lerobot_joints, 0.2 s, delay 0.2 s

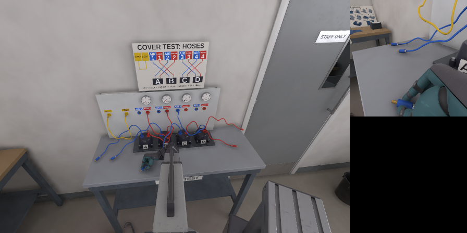R joints 64 70 82 55 -74 -51, 434 -379 863, 21 59 -78, 95 -31 3, 0, tips 18 39 122, 19 61 122, 7 33 80, -8 30 72, -17 31 63. Torso joints 699. Base. Head -64 35. Camera -9 90 1696, 35 -74 -58, -90 -43 0
{"j1.pos": 63.7, "j2.pos": 70.0, "j3.pos": 81.7, "j4.pos": 55.5, "j5.pos": -74.0, "j6.pos": -51.3, "grip.pos": 0, "thumb_x.pos": 18.3, "thumb_y.pos": 38.6, "thumb_z.pos": 121.5, "index_x.pos": 18.8, "index_y.pos": 61.0, "index_z.pos": 122.3, "middle_x.pos": 6.6, "middle_y.pos": 32.8, "middle_z.pos": 80.0, "ring_x.pos": -8.0, "ring_y.pos": 29.6, "ring_z.pos": 72.3, "little_x.pos": -16.5, "little_y.pos": 30.6, "little_z.pos": 63.4, "t1.pos": 698.7, "forward.pos": 0.0, "left.pos": 0.0, "turn_left.pos": 0.0, "pan.pos": -64.3, "tilt.pos": 35.2}

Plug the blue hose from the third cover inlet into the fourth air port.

{"j1.pos": 63.7, "j2.pos": 71.1, "j3.pos": 77.6, "j4.pos": 55.3, "j5.pos": -74.5, "j6.pos": -50.5, "grip.pos": 1, "thumb_x.pos": 16.0, "thumb_y.pos": 50.0, "thumb_z.pos": 117.9, "index_x.pos": 17.6, "index_y.pos": 50.3, "index_z.pos": 119.1, "middle_x.pos": 7.1, "middle_y.pos": 31.6, "middle_z.pos": 73.9, "ring_x.pos": -7.9, "ring_y.pos": 28.0, "ring_z.pos": 66.2, "little_x.pos": -15.5, "little_y.pos": 30.2, "little_z.pos": 59.4, "t1.pos": 698.8, "forward.pos": 0.1, "left.pos": 0.0, "turn_left.pos": 0.0, "pan.pos": -64.3, "tilt.pos": 35.2}
